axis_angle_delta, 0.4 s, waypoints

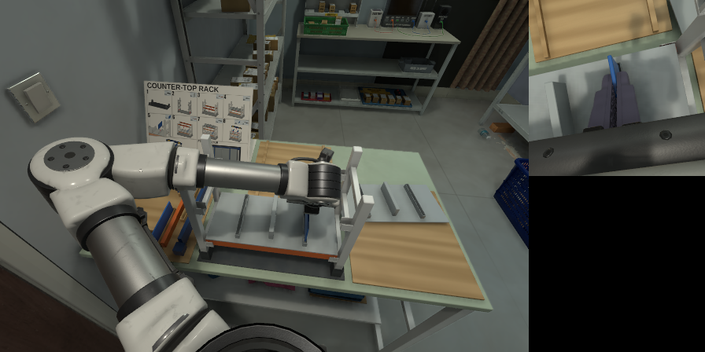R 665 -134 968, 54 -9 -84, -18 -98 -1, 3. Base. Head -2 45. Camera 252 -3 1468, 71 -3 -70, -4 -100 0

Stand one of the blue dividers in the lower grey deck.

position: 0.0 0.0 -1.0; gripper: 0.0
base: 0.0 0.0 0.0
head: 0.0 0.1
